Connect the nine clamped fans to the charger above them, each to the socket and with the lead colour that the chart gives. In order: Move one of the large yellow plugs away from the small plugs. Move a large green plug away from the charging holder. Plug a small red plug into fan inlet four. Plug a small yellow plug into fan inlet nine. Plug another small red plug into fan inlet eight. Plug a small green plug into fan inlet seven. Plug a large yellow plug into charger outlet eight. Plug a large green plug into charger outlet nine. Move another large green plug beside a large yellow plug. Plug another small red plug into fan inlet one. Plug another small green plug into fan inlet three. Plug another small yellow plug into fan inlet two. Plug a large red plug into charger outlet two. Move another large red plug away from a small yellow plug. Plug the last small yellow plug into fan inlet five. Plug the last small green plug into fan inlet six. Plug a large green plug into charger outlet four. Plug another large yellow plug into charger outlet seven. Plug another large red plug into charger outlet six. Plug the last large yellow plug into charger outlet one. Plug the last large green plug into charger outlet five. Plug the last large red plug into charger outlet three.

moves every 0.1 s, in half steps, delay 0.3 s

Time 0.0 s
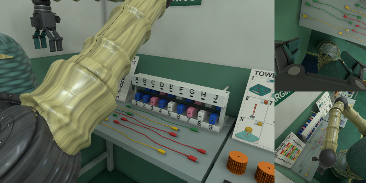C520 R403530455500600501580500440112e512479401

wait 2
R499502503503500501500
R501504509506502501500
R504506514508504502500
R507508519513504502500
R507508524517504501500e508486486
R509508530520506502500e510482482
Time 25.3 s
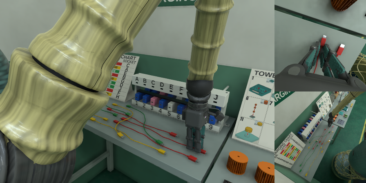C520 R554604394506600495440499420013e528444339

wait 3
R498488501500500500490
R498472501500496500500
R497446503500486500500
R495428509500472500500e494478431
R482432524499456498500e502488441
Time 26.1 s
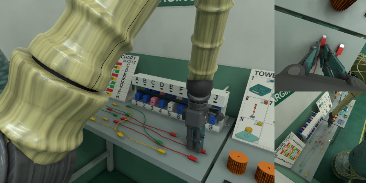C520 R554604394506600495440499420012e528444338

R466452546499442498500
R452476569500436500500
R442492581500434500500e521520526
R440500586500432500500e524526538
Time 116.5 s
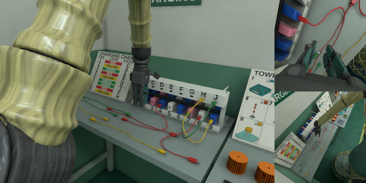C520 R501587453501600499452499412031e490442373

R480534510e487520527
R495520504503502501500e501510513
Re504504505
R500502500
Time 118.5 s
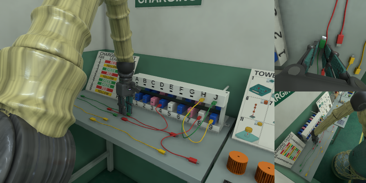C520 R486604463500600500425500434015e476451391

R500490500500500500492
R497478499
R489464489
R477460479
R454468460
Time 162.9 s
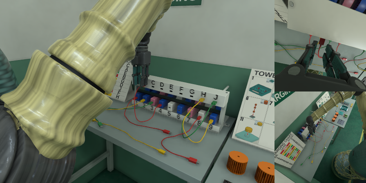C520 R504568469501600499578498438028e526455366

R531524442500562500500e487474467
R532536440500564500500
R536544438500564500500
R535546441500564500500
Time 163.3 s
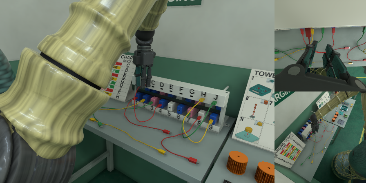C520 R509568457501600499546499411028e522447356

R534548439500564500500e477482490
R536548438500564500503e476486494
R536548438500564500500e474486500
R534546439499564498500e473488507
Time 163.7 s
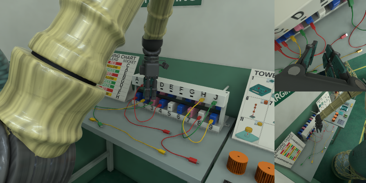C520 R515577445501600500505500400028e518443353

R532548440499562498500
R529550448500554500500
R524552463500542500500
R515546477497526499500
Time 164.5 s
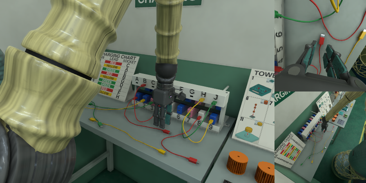C520 R527598424500600499436499424031e510441358

hold
hold
hold
R500508500502486499496
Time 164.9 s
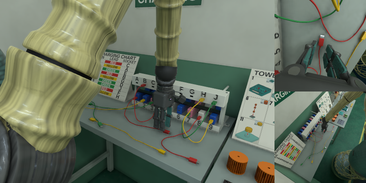C520 R527600424501600499436500424031e510442360

R502516499502474499500e527514498
R502520499500482500500
R502520499
R498514501
R498508501500500500500
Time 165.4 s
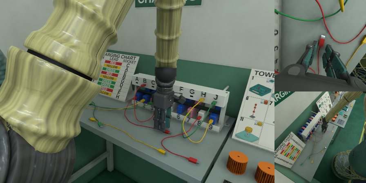C520 R527602424501600500443500418027e513443360

R500504500
hold
R500502500500500500481
hold
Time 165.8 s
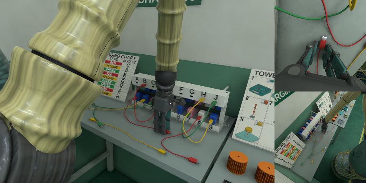C520 R527605424501600499445500416027e514445362

hold
hold
hold
hold
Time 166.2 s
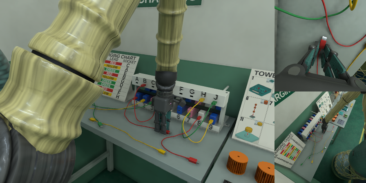C520 R527605424500600499445500416015e514446362

R500492500
R499480498
R489466494500502500500
R476458488500506500500
R455466479500514500500
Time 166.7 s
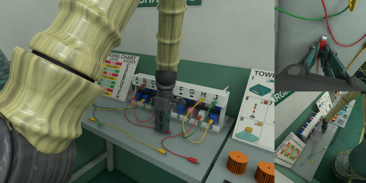C520 R527604424501600499445500416015e514445361

R433480466500520500500e445468487
R422494462500522500500e438472495
R424502461498522501500e438478501
R440512468498518501500e452488510
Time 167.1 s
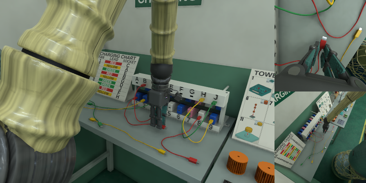C520 R520597420501600500439500421015e508439357

R459520478500512500500
R478530489501506502500
R492534497
R501526502
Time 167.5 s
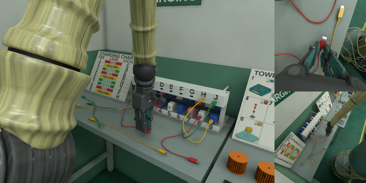C520 R505599413502600499428501431015e493435359

R500516500
R500506500
hold
hold
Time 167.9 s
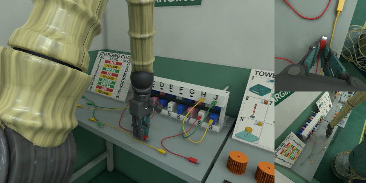C520 R504604412500600500427500431015e494437363

R498500501500500500515
hold
hold
hold
R500494500
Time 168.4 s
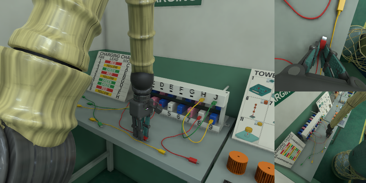C520 R504605412500600500427500431017e494438364

R502486499
R506474489499498498500
R517464472497494497500
R531464449494488496500e509476441
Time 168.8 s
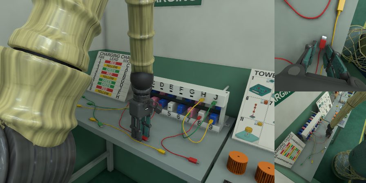C520 R504604412500600500427500431030e494437364

R546470426493482494500e515476434
R549486422493480494500e510482449
R538504438494484496500e504492479
R522516463497490497500e501502504
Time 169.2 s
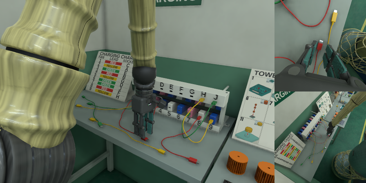C520 R509597404503600497432500427030e495432351

R510520483e499506520
R504516494e498506522
R500508500499500498500e498504512
hold
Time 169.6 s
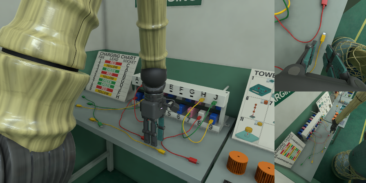C520 R516597393505600495440500420030e496431348

hold
hold
hold
R502508499500500500492
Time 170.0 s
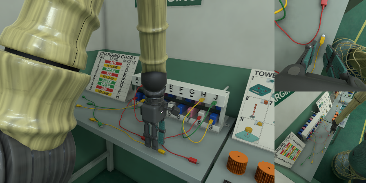C520 R517600392506600495440500420030e496432350

R504516500500502500500
R504520500
R501520502
R498514501
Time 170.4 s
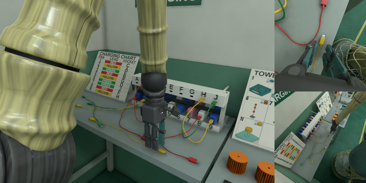C520 R517601392506600495440500420023e496432351

R500508500
hold
R500502500
R500502500500500500486
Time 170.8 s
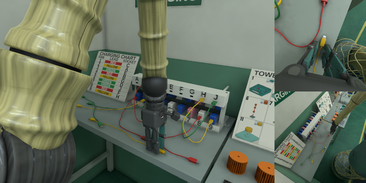C520 R517604393506600495439500421022e497435356

hold
hold
hold
hold
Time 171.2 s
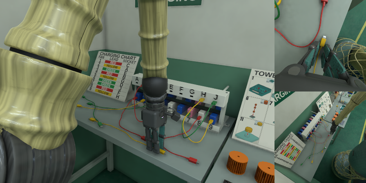C520 R517605392506600495439500421013e498435356

hold
R500490500
R500474500500498500500
R497450499500486500500
R499434503497472499500e502470419
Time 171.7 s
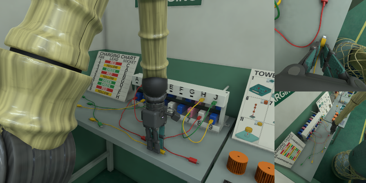C520 R517605392506600495439500421012e497435356

R504436516497456499500e518480422
R509452533500442500500e535494443
R511474556500436500500e552510473
R513490570499436498500e560524500
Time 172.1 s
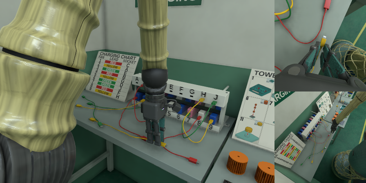C520 R517595393507600495448500414012e497430344

R516498578499434498500e565534513
R517500581500434500500
R517500580500434500500
R517500580502434499500
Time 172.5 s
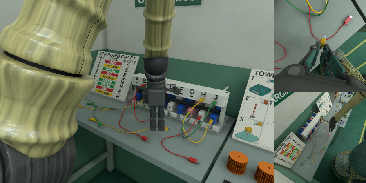C520 R520588404509600498491499400012e507432337

R515500582502434499500e572550514
R517502580502436499500
R519506574502442499500
R519510570502452499500
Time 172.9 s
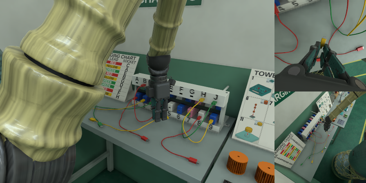C520 R524588421509600502541498409012e521440341

R521516558502470499500e541544527
R522520545500484500500e530538527
R517516528
R510508515
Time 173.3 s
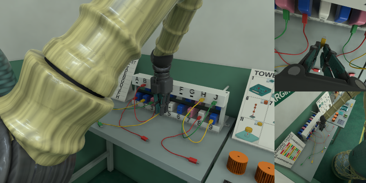C520 R528589438507600505575498434012e534451346

R503502507502500499500
hold
hold
hold
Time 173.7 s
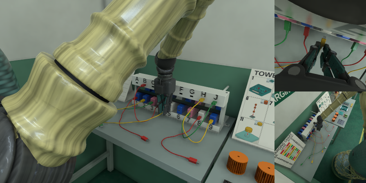C520 R532593445507600506580498440012e539457350

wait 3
R501498502
R504498505
R506498509
R506500510502500499500
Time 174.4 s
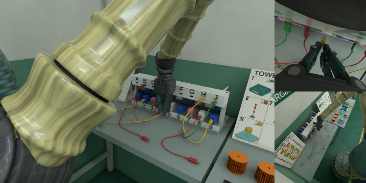C520 R532593445507600506580498440012e539457350

R506500509504500499500
R506502509506500498500
R509502512505500496500
R510500515
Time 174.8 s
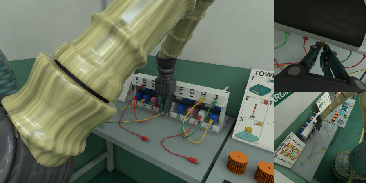C520 R533593447507600507580499440012e539458351

R513500516
R512500515
R500500500502500499500
hold
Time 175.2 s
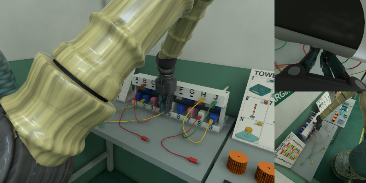C520 R534593448508599508580498440013e538458352

hold
hold
hold
hold
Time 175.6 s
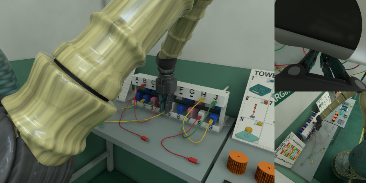C520 R534593448509599509580498440012e538457352

R500500500502500499500
hold
hold
R500500500500500500511
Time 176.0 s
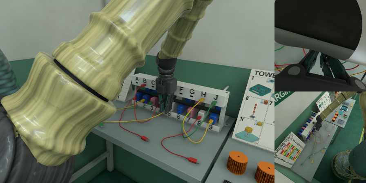C520 R534593448509599509580499440012e538457352

hold
hold
hold
R497498499
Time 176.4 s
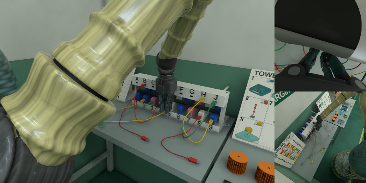C520 R534593448509599510580499440020e538457352

R496490495
R490480491500498500500
R474464493500494500500
R458450502500490500500
R435436521498482501500e484482491
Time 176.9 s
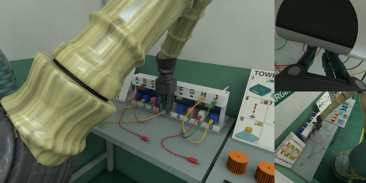C520 R534592448509599510580499440024e537456351

R419430539498474501500e485490506
R410432551498472501500e480494519
R404434557498470501503e477496529
R399448560498466501500e474502543
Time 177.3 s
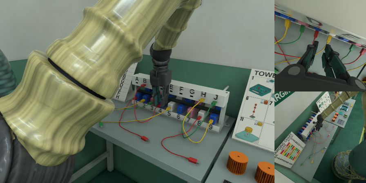C520 R525582449508599510585499447024e534452348

R398468562498464501500e473508556
R396496563498466501500e469518573
R392516564499466503500e466526582
R390532565499468503500e462532588
